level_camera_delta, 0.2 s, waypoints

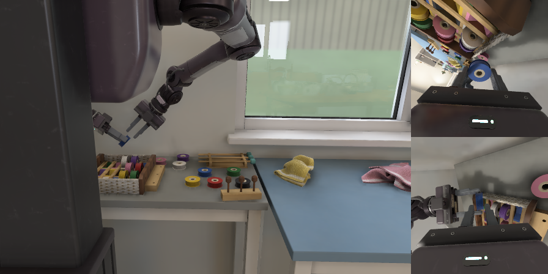R -269 273 1037, -70 71 1, 71 70 -2, 24. L -308 303 1039, 80 59 7, -34 36 87, 50. Camera 411, 0 27 96, 100 -1 0

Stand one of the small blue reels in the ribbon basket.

R496504500 L500500500500500500490
